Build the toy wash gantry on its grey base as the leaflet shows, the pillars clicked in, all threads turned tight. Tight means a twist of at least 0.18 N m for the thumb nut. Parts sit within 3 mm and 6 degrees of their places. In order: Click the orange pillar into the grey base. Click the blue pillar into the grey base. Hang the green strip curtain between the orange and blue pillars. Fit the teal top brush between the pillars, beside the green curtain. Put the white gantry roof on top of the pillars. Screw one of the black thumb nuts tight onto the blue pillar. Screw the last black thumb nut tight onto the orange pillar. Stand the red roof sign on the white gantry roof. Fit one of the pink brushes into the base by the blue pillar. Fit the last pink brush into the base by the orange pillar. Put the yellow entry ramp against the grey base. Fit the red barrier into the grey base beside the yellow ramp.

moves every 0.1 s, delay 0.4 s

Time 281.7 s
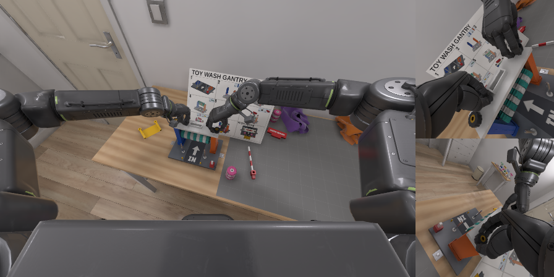C556 R508612337500600500400500500018t510523604i520554605m505555605r492534550l482533545e592549304 L474613345500600501438501422000t512461603i520461604m505458604r492464547l482465543e395550295 E500556

R500501504500517500500t514529487e498487500
R500501504500513500500e498491500
R500501504500510500500t515530486r500501499e499495500
R500501504500508499500e499495500
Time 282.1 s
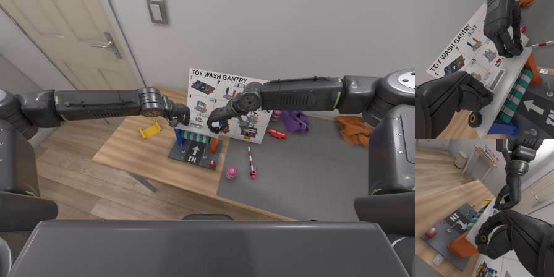C556 R508613336501600500404500529017t507525603i521553605m506555605r491535548l482534543e593543303 L474613345500600501438501422000t512461603i520461604m505458604r492464547l482465543e395550295 E500556

R500501504500508499500t517530486r500501500
R500501504500508499500
R500501504499508500500
R500501504499508500500
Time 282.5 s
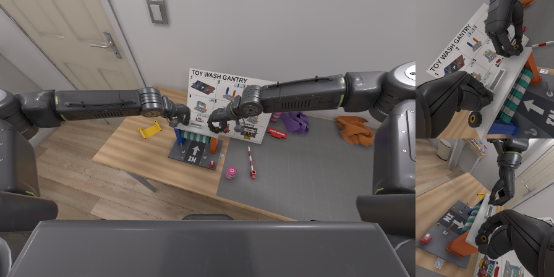C556 R508613336500600500409500541016t506525603i521552605m505555605r492535547l482535543e593541303 L474613345500600501438501422000t512461603i520461604m505458604r492464547l482465543e395550295 E500556

R500501504500508500500t517530485i496485494
R499501502500498500500
Rt518531485i496484494
hold
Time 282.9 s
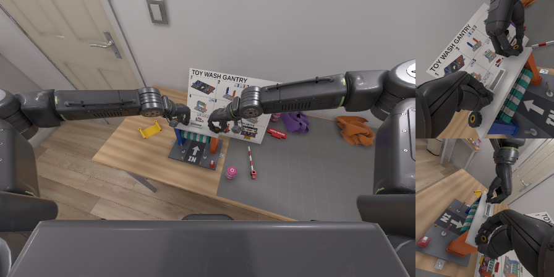C556 R508612336500600500413500549016t507525603i521552605m505555605r492536547l482535543e593540303 L474613345500600501438501422000t512461603i520461604m505458604r492464547l482465543e395549294 E500556

hold
hold
R499504503
R500508503
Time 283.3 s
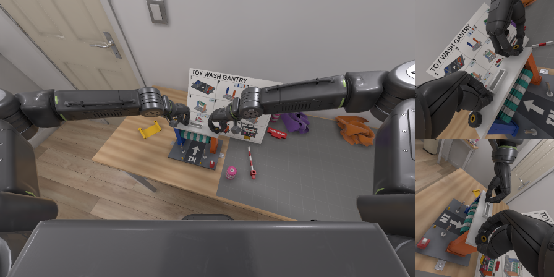C556 R508612336500600500412500548017t510524604i521552605m505555605r492536547l482535543e593540303 L474613345500600501438501422000t512461603i520461604m505458604r492464547l482465543e395549294 E500556

R500512503
R500514504
R500514504t506530487i497486495m500485494
hold
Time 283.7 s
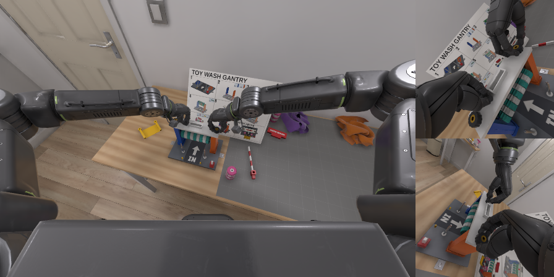C556 R508613336500600500412500548017t510524604i521552605m505555605r492536547l482535543e593540303 L474613345500600501438501422000t512461603i520461604m505458604r492464547l482465543e395549294 E500556

R501513504
R501512504
hold
hold
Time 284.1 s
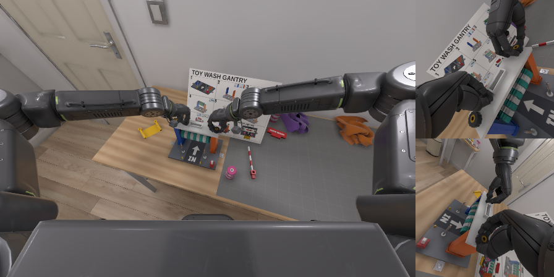C556 R508613337499600501412499548017t508523604i521551604m505554604r492536547l482535543e593541304 L474613346500600502438501422000t512461603i520461604m505458604r492464547l482465543e395550295 E500556

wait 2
R501508504t504516495i498494498m500492497
R501504504t500499500i500499500m500499500
R501503504i500501500m500501500
Rt500499500i500502500m500501500
Rt500499500i500503500m500502500
R501502503t500498500i500503500m500503500 L496514501
R500495503t502491500i499510500m500510500r500499503l500500502 L497502501
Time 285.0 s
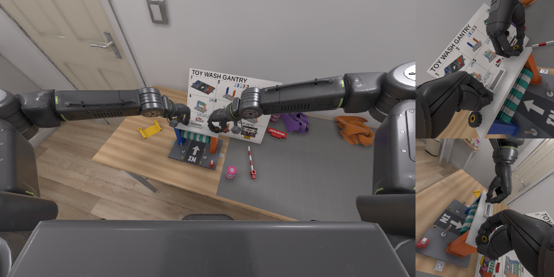C556 R508613337499600500413499549019t508522604i522551604m505555604r492536547l482535543e593541303 L475613346500600502438501422000t512461603i520461604m505458604r492464547l482465543e395550295 E500556

R502486503t504492501i499513501m500512501l500499503 L496487501
R510475505501500499500t504495501i497512501m500508501r500498506l500498505 L491469501
R523470504i498505501m500501501 L484455499500499500500
R543476507503499499500i499500500r500500503l500500502 L464460496500498500500
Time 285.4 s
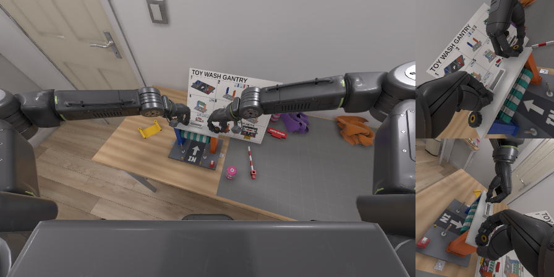C556 R508613336500600500413500549026t508519604i522556604m505559604r492536548l482535543e593540303 L474613345500600501438501422000t512461603i520460604m505458604r492464547l482465543e395549294 E500556

R561489511503499499500i500498500r500500502l501500501e536500470 L444474495500497500500e468490460
R572500516504499498500m500499500r500500502l501500501e538507466 L428483498499497500500e465496452
R575503519504499498500t501500500i500499500l501499502e535511464 L424484499499497500500e466499451
R575503519505499497500e532514465 L427483499499497500500e474501455
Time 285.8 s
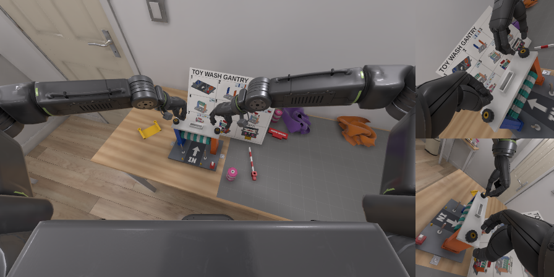C556 R513605337501600500413500549041t512513605i520567605m505567605r492534553l482533548e597537298 L471603344500600500439500421000t512460603i520459605m505458605r492464547l482465543e393545289 E500556

R576502518506499497500l500500501e527515467 L435483498t501499500i499500500m500502499l500499500
R577501517506499496500e523512468 L449486498500498501500r500500501l500500501
R577502517506499497500e519512471 L464490498t501499500r500501502l500501502
R576505517506499497500e514513477 L480494499t501498499m500501499r500501503
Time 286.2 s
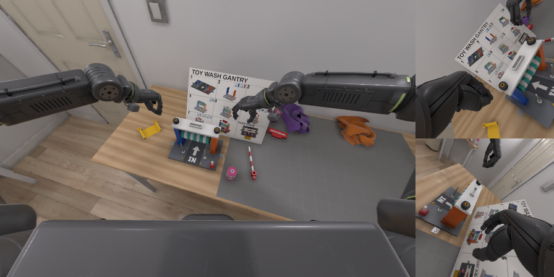C556 R540604344502600506412499547039t512514605i520565605m505565606r492534555l482532550e613539284 L444595343500600499442500419000t512460603i520459605m505458605r492464547l482465543e379543271 E500556

R575512517506499497500e510513483 Lt501498499i500501500l500501502
R570524516506499496500 Lr500500502
R562537513506499496500 Lt501499499
R546553509506499497500 Li500501499l501500501
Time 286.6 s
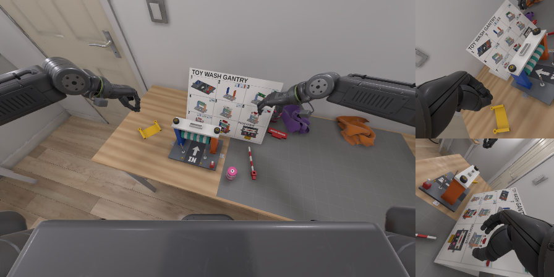C556 R563604350505599512411499546039t513514605i520565605m505565606r492534555l482533550e619543276 L431591343500600499443499418000t512462604i520457605m505457605r492465548l482466544e375544263 E500556

R531565505505499497500 Lm499501500
R518568502504499497500
R510564501503499498500e489527515
R505550502
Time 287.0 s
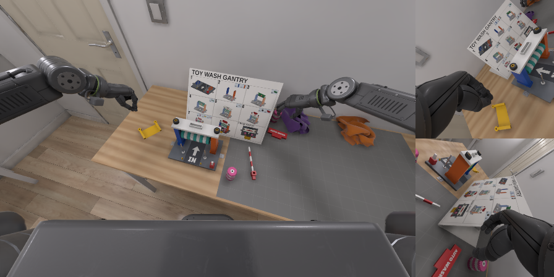C556 R586613356507598519411498545039t513514605i520565605m505565606r492534555l482533550e621548271 L429591343499600499443499418000t513462603i520457606m505457605r492465550l482466545e375544262 E500556

R503536503502500499500
R501520502
Lm501502499
hold
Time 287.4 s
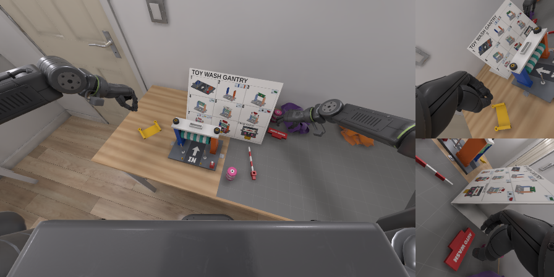C556 R593637358509597523410498544039t513514605i520565605m505565606r492534555l482533550e618559275 L429591343499600499443499418000t512462603i521457605m504457605r492465551l482466546e375544262 E500556

R499500499
hold
hold
hold
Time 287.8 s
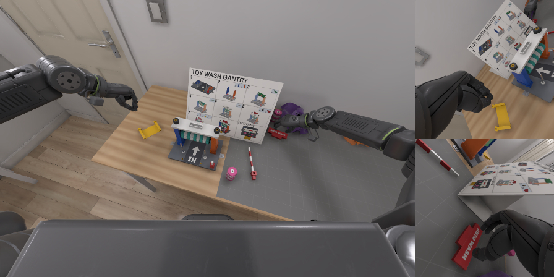C556 R594642359510597524410498544039t513514605i520565605m505565606r492534555l482533550e617562277 L429591343499600499443499418000t513462603i521457605m505457605r492465551l482466546e375544262 E500556

Lt501499499
R499498497
hold
R500498497 Lm500501500
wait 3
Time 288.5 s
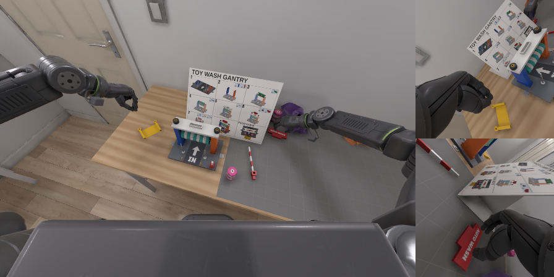C556 R593642358510597524410498544039t513514605i520565605m505565606r492534555l482533550e617562277 L429591343499600499443499418000t513462603i521457605m505457605r492465551l482466546e375544262 E500556

R499499499
Rt500495501i500507500m500503500r500500501
Rt500480500i500523497m500515499r499501513l500499504
Rt498466493i499535491m499527496r497520536l499506524
Rt498464486i498534488m498539487r495555539l495534538 Lm500501499
Rt500473484i498525487r497575518l490566522
Rr500560498l490566498
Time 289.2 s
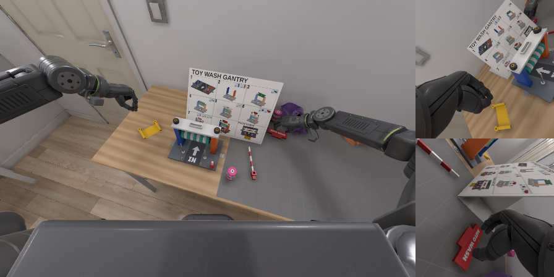C556 R593642358510597524410498544044t513511605i520568605m505567606r492534556l482533550e617562276 L429591343499600499443499418000t513462602i521457605m505457605r492465551l482466546e375544262 E500556

Rt502494494m499508494l496543481
Rt501498498m500504497r502509495
R500500499t500502502i500496504m500497503r501498503l503500500
R500503500t500504504i500494505r500496504
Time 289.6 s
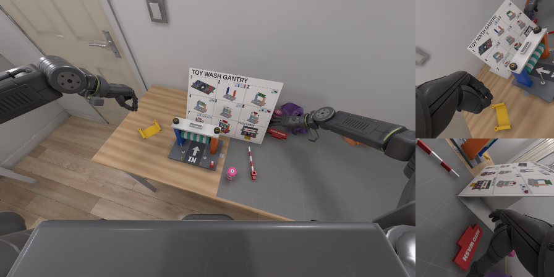C556 R593642358510597524410498544081t512472593i518607593m504605595r487593596l475578589e617562276 L429591343499600499443499418000t513462602i521457605m505457605r492465551l482466546e375544262 E500556

R500506500t500504504i500494505r500495504
R499512501500500501500t500504503i500496502m500497502r500496502
R499516502501500502500r500498501
R500520504t500502501
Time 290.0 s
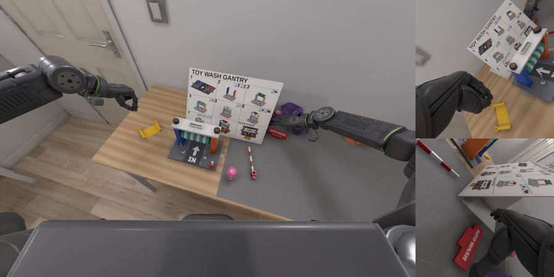C556 R593642358510597524410498544081t513471591i518607593m503607594r490608591l475602574e617562276 L429591343499600499443499418000t513462602i521457605m505457605r492465551l482466546e375544262 E500556

R500520504t500502501i500497502m500498501
R501517504t500499500i500501500m500499501
R501512502t500502501i500499500
R501506501t500509505i500495502m500497501
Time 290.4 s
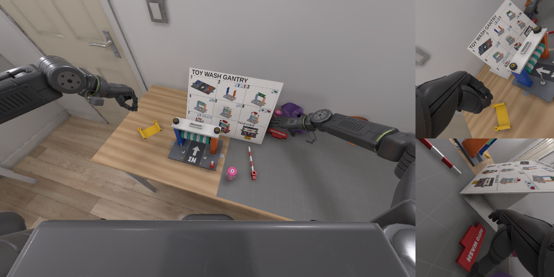C556 R593647359508597524410496544081t513475594i518603595m503604596r490604593l475600576e615566278 L429591343499600499443499418000t513462602i521457605m505457605r492465551l482466546e375544262 E500556

Rt500500501i500501500m500501500
Rt500498499i500502499
Rm500502499
hold
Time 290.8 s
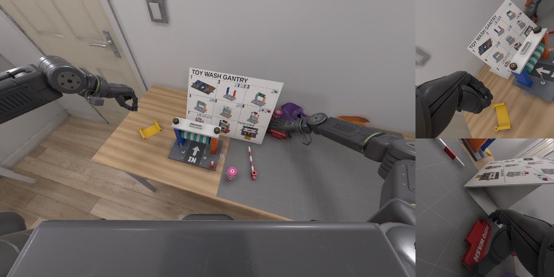C556 R594652360508597525410496544081t513476595i518602596m503603597r490604593l475600576e613570279 L429591343499600499443499418000t513462602i521457605m505457605r492465551l482466546e375544262 E500556

hold
Rt500504503i500496503m500495504r500496503l501496504
Rt500505503
Ri500496503m500495503r500495503l501496504 Lt501498500
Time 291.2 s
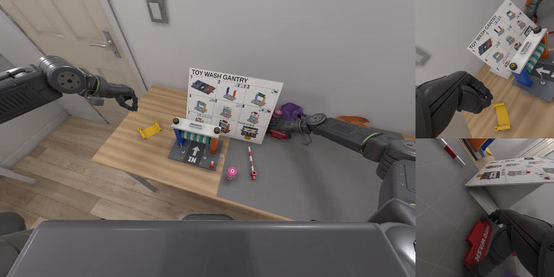C556 R594652361508597525410496544081t513475595i518603595m503604596r490604593l475600576e613570280 L429591343499600499443499418000t513462602i521457605m505457605r492465551l482466546e375544262 E500556

Ri500495503m500494503r500495503l500495504
Rt500501501i500495503m500494503r500496503l500495504
Rt500501501i500495503r500496503
Rt500503502i500496503m500496503r500496503l500496503
Ri500496503m500496503r500495503l500494504
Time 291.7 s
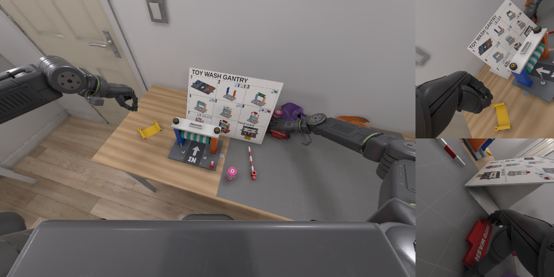C556 R594652361508597525410496544081t513480598i518599598m503599600r490600596l476596580e613570280 L429591343499600499443499418000t513462603i521457605m505457605r492465551l482466546e375544262 E500556

R500500499i500494503m500495502r500494503
R500500499t500503501i500496502m500499500r500493502
Rt500511504i500492503m500497500
Rt500519505i500489503m500495500l500499501
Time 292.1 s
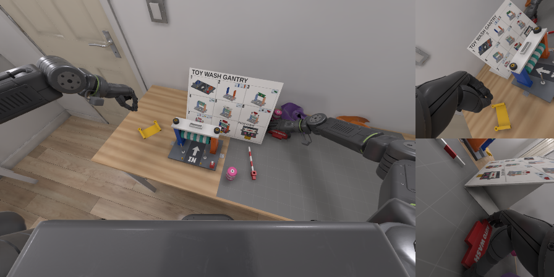C556 R594652361508597525410496544081t513482599i518594602m504593604r490594600l476590585e613570280 L429591343499600499443499418000t513462603i521457605m505457605r492465551l482466546e375544262 E500556

R500496499t500521505i500487504m500494501
R500489499m500493501r500499500
R500478498501500498500t500516503i500485504m500491501
R500466494503501495500i500483505m500489502
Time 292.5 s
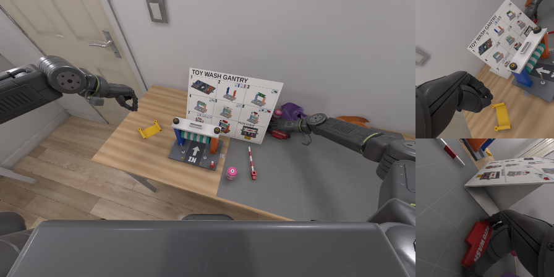C556 R594652361508597525410496544081t513483600i518593603m503592604r490588602l476586587e613570280 L429591343499600499443499418000t513462603i521457605m505457605r492465551l482466546e375544262 E500556

R500457490506503491500t499515503 Lt501499499
R500452485509504487500
R500452483512504485500
R499454481514504485500e517471469
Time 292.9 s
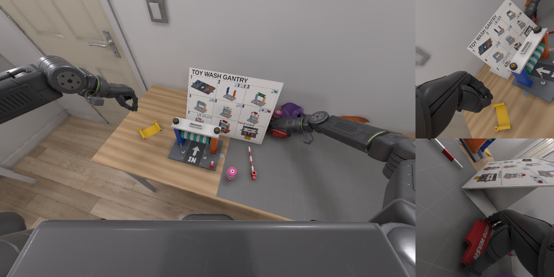C556 R594648360509596525410497544081t513487602i518595602m504594604r490587602l476585588e614568278 L429591343499600499443499418000t513462603i521457605m505457605r492465551l482466546e375544262 E500556

R498458482515503486500e515485465
R498461483517503487500
R498464484518503487500t498515503
R496466484519503487500
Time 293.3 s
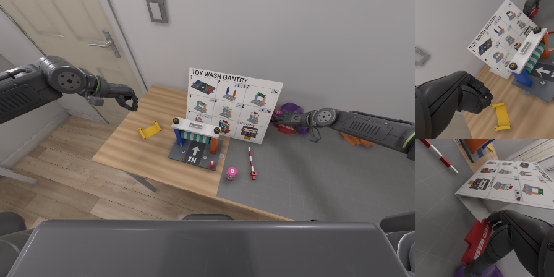C556 R595632356525590535413506548081t513486601i518594602m504594604r490587602l476585588e621555271 L429591343499600499443499418000t513462602i521457605m505457605r492465551l482466546e375544262 E500556

R492469485519503487500
R487471485520502487500
R482474486521501488500
R479477486521499489500
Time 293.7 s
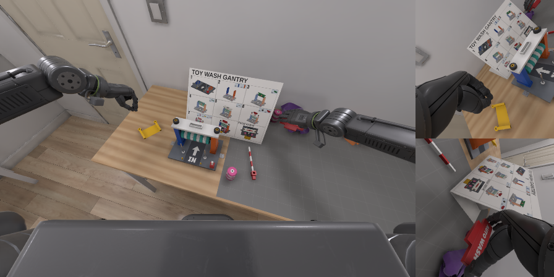C556 R595619351540577550416509553081t513486601i518594602m504593604r490587602l476585588e626552258 L429591343499600499443499418000t513462602i521457605m505457605r492465551l482466546e375544262 E500556

R475481486521498490500
R473484487522497491500
R471487488522495491500
R469489488522494492500
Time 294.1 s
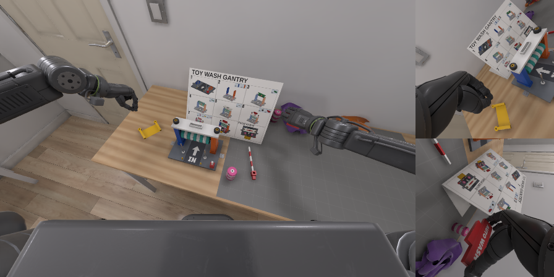C556 R590609346551557565418509557081t513486601i518594602m504593604r490587602l476585588e628552250 L429591343499600499443499418000t513462602i521457605m505457605r492465551l482466546e375544262 E500556

R467491488521493492500t499514503
R466492488520492492500
R465493489520490492500e494511521
R464495489519489492500
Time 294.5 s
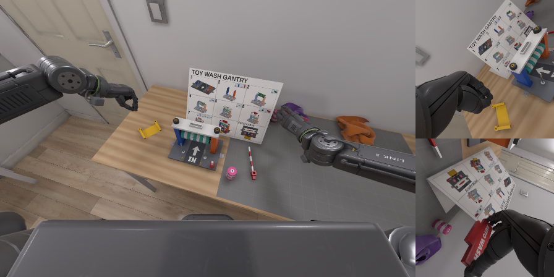C556 R581603343553533578417503555081t513486601i518594602m504593604r490587602l476585588e628554250 L429591343499600499443499418000t513462602i521457605m505457605r492465551l482466546e375544263 E500556

R462496489518488492500
R460497489517488492500
R456498489516487492500 Lt502498500
R452499489515487492500 Li499501500
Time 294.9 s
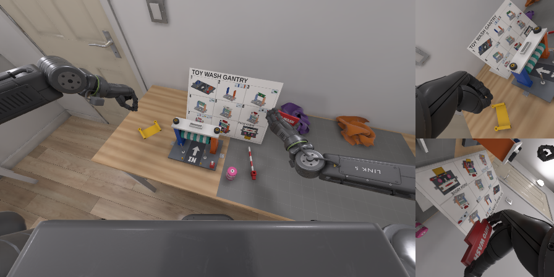C556 R570599339547508588412498547081t513486601i518594602m504593604r490587602l476585588e627558255 L429591343499600499443499418000t513462602i521457605m505457605r492465551l482466546e375544263 E500556

R446500488513488493500
R440500488509491495500t499513503i499483505
R435500488505494497500e468537534 Lm500502499
R432499488e462547528
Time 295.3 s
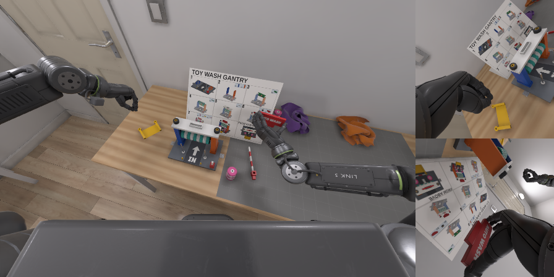C556 R555598336533486593406499533081t513486601i518594602m504593604r490587602l476585588e623563263 L429591343499600499443499418000t513462603i521457605m505457605r492465551l482466546e375544262 E500556

R431499488e457556519
R431499489e451560512
R431499491e445561505 Lt501499499
R431499494e440559498
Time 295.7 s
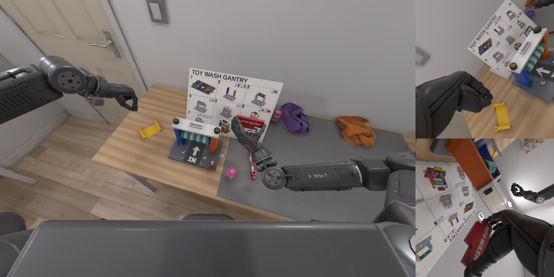C556 R534598332523475594403501524081t513485601i518593603m504593604r490587602l476585588e615573275 L429591343499600499443499418000t513462603i520457606m505457605r492465551l482466546e375544262 E500556

R433499500e437549499
R435499509
R447500522
R465503535
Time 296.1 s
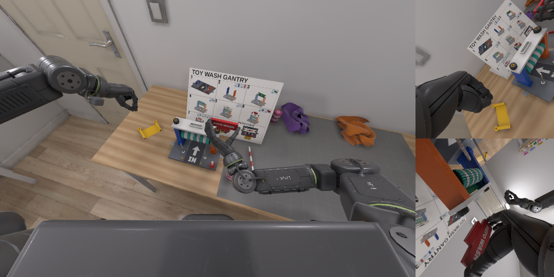C556 R510597328522475594403501524081t513485601i518593603m504593604r490587602l476585588e599593280 L429591343499600499443499418000t513462603i520457605m505457605r492465551l482466546e375544262 E500556

R483508535
R495514524500499500500
R500514510t498513502
R501510503
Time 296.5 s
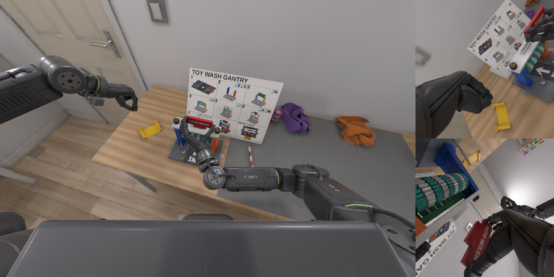C556 R489598332523475594403501524081t513485601i518593603m504593604r490587602l476585588e578606281 L429591343499600499443499418000t513463603i520457605m505458605r492465551l482466546e376544262 E500556

R501504500
hold
hold
hold
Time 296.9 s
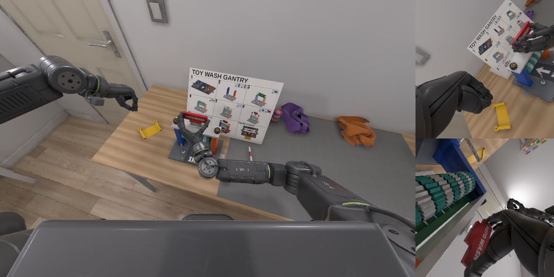C556 R486602340522474594403501523081t513485601i518593602m504593604r490587602l476585588e573606284 L429591343499600499443499418000t513463603i520457605m505458605r492465551l482466546e375544262 E500556

hold
hold
R502499499
R503499499
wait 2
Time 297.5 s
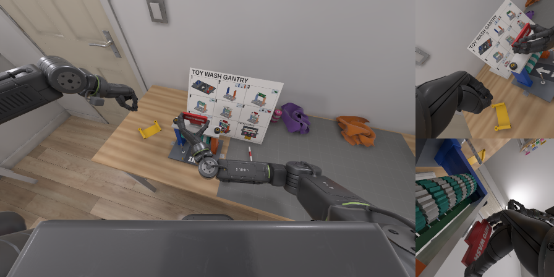C556 R486602340522475594403501523081t512486601i518593602m504593604r490587602l476585588e573606284 L429591343499600499443499418000t513463603i520457605m505458605r492465551l482466546e375544262 E500556

hold
hold
R500500499
R500502498498500501500
R500504498
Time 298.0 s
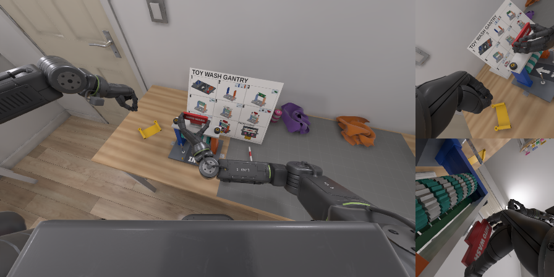C556 R487602340522475594403501523081t512486601i518593602m504593604r490587602l476585588e573606284 L429591343499600499443499418000t513463603i520457605m505458605r492465551l482466546e375544262 E500556

R501505498t499512503i500482505m500489502
R501506499499500500500
R501507499
R501507499
R501507499i499485504m500492501
R501507499
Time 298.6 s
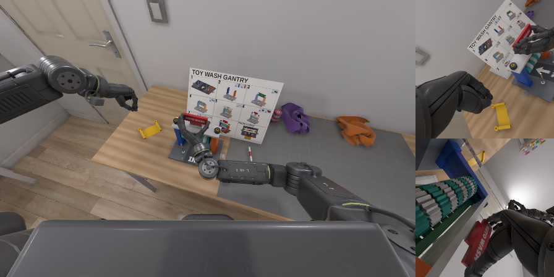C556 R486604340522477595403501523081t512484601i518592603m504592605r490587602l476585588e573607283 L429591343499600499443499418000t513463603i520457605m505458605r492465551l482466546e376544262 E500556

R501498499t504513503i499484504m500491501
hold
hold
hold
